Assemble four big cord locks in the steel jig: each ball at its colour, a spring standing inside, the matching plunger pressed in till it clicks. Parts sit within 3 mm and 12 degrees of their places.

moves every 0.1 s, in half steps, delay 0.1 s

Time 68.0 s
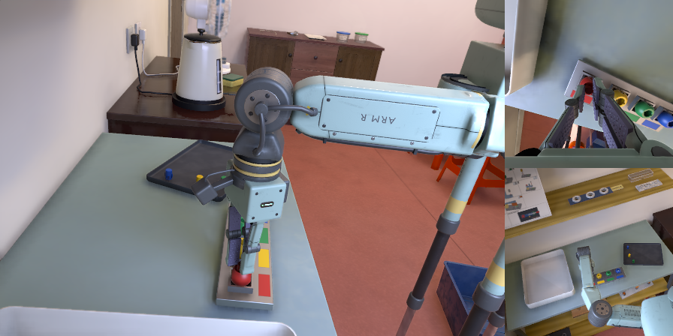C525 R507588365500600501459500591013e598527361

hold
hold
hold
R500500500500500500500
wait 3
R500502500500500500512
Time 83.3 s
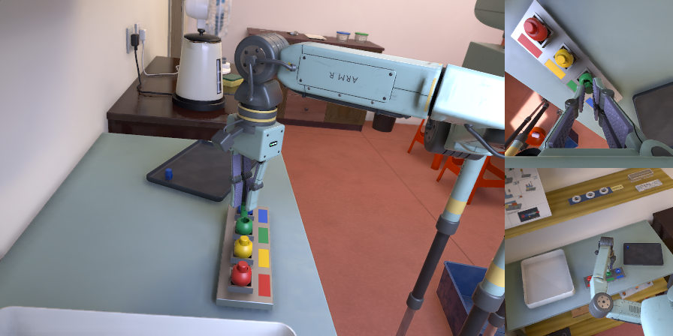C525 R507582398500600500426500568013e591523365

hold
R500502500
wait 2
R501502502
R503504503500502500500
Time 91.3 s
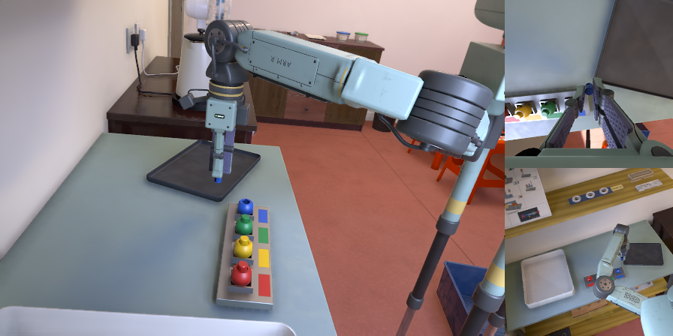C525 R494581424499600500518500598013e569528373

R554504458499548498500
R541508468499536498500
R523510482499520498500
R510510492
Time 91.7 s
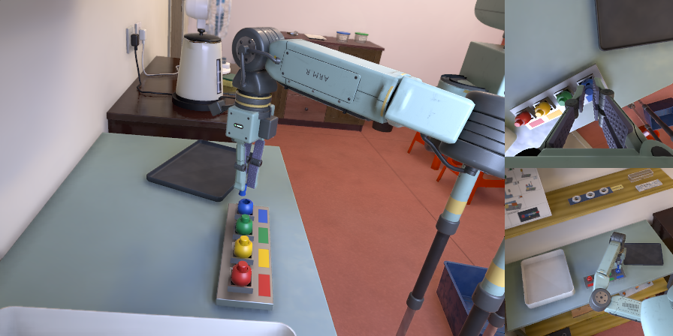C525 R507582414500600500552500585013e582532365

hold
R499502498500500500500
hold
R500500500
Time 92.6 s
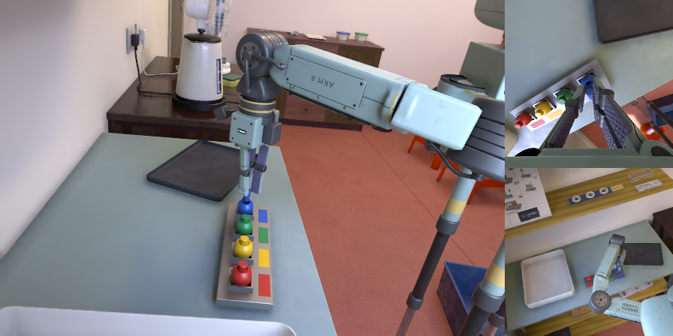C525 R507584414500600500552500585013e582532365

R500512500
R500512500
R500510500
R500510500
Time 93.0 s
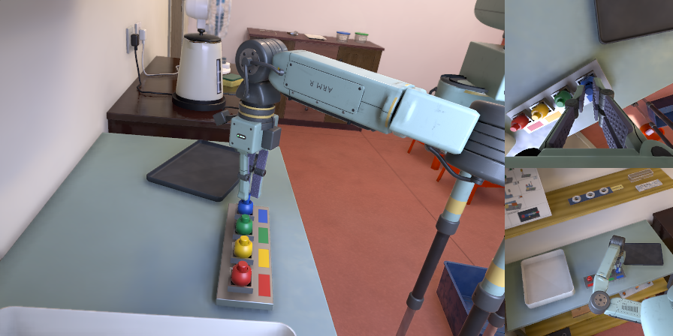C525 R507586414500600500552500585013e582533364

R500512500
R500512500
R500512500
R500516500
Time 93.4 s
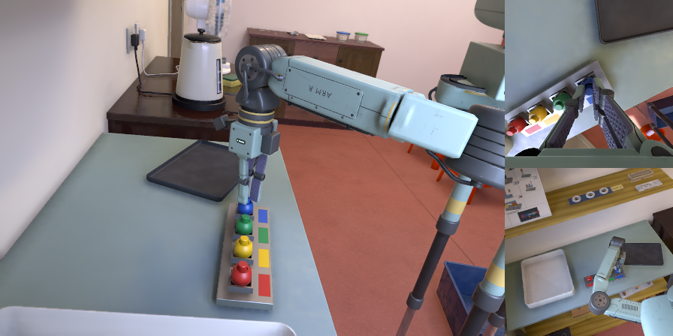C525 R507588414500600500552500585013e582534364

R500520500
R500524500
R500530500
R498502501
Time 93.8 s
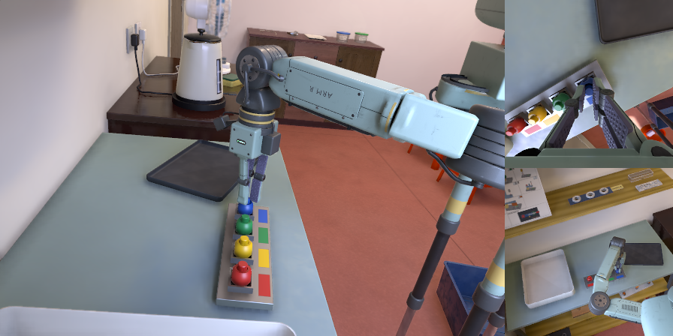C525 R507588414500600500552501585012e582534364

hold
hold
hold
hold
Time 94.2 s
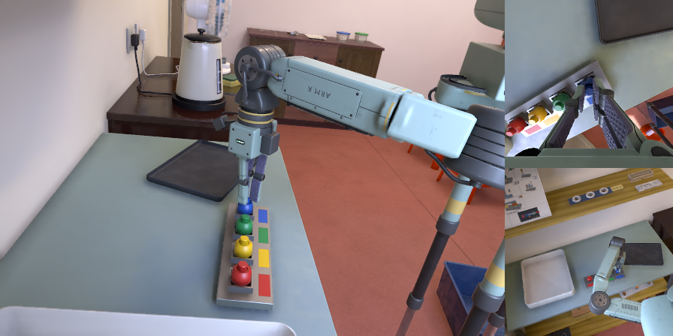C525 R507588414500600500552500585013e582534364

hold
R500500500
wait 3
R500500500500500500512
hold
hold
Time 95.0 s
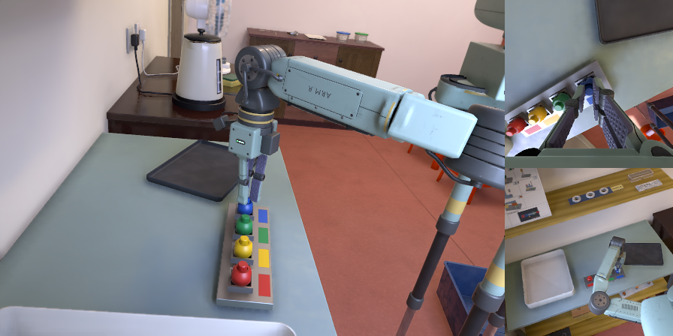C525 R507588414500600500552500585013e582534364

hold
hold
R500498500
R500492500
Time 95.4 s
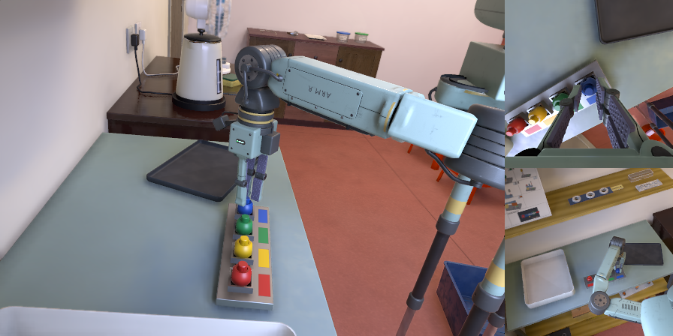C525 R507588414500600500552500585025e582534364

R500480500500500504500
R502466499499500509540
R504452500494500518540
R504446500491500530540
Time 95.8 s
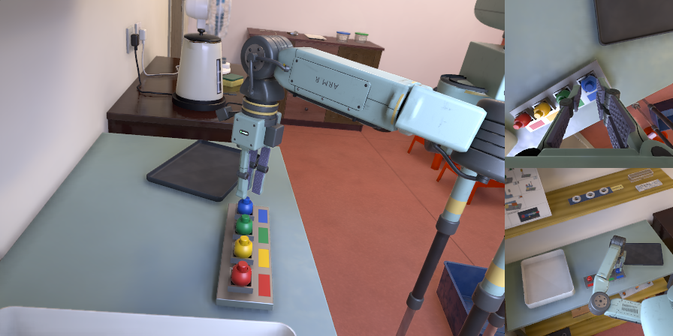C525 R507583414495600499552504585028e584532364

R505444502490500539539
R505444502489500546500
R507450501488500549500
R507460501488500549500
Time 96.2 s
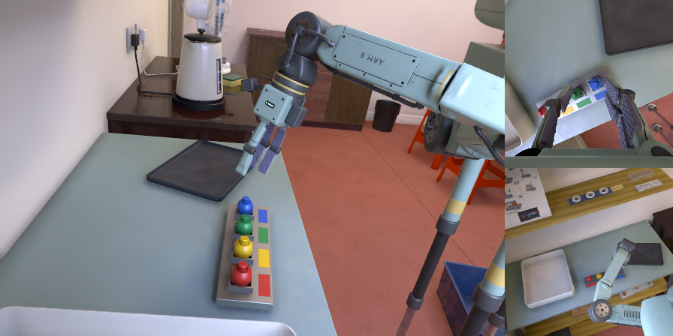C525 R509571414466593490547526584061e595527362

R505472502487500547500
R505486502488500544500
R504496500492500534500
R504498500496500521500
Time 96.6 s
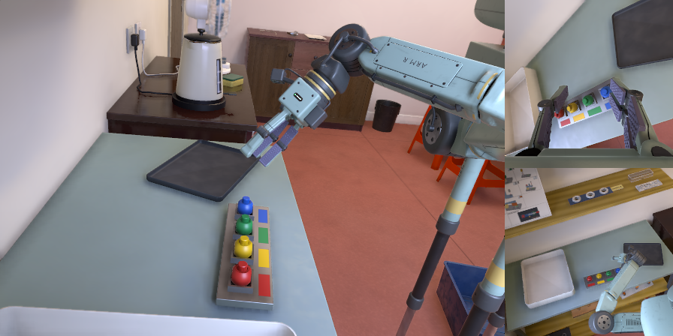C525 R510566415437576482535548581070e608527359

R503498501498500510500
R500500500
hold
hold
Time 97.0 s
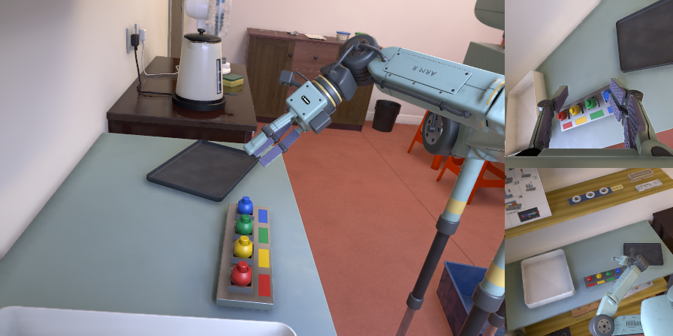C525 R510565415432571481531552580070e611529359

hold
hold
hold
hold
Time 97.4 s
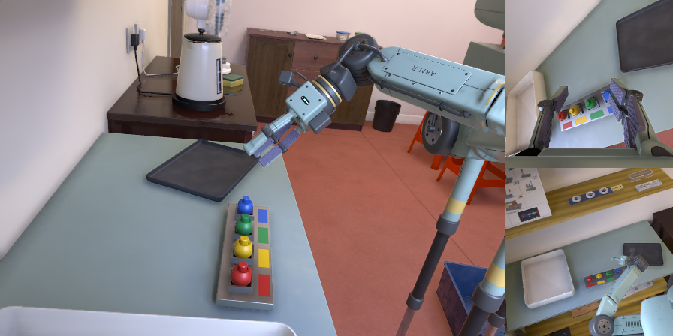C525 R510565415432571481531551580070e611529359

hold
hold
hold
hold
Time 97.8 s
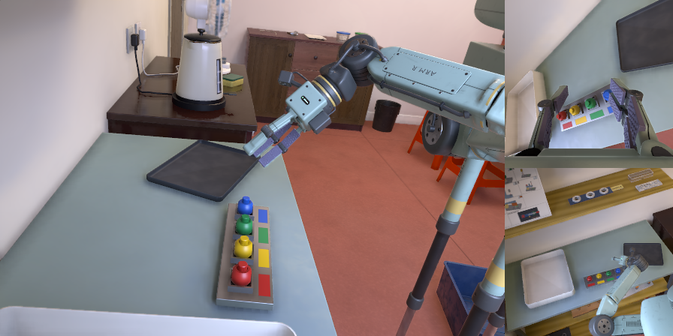C525 R510565415432571481531551580070e611529359

done
